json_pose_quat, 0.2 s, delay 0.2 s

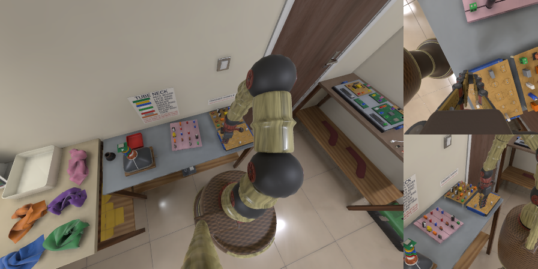R 432 -85 108, 0 1 -100, 97 -25 0, 11. Camera 41 176 998, 47 -11 -88, -22 -97 0
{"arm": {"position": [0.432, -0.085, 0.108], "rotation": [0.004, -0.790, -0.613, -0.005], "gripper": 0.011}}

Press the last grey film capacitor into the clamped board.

{"arm": {"position": [0.415, -0.165, 0.097], "rotation": [0.000, -0.680, -0.733, -0.002], "gripper": 0.000}}
